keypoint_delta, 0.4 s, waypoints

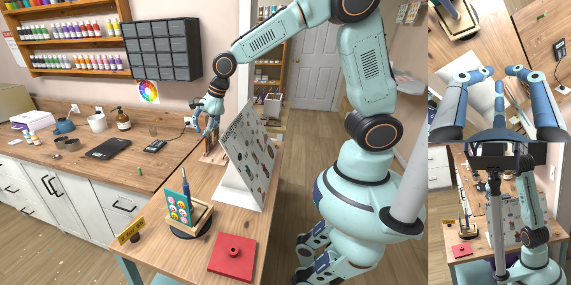R -54 332 677, -34 94 5, -16 -11 98, 24, tips 0 -20 147, 17 10 147, -18 10 146. Base. Camera 603, -2 49 87, 100 5 0

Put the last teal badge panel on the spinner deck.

R542529632526509529495495514t500500500i499500500m500500500
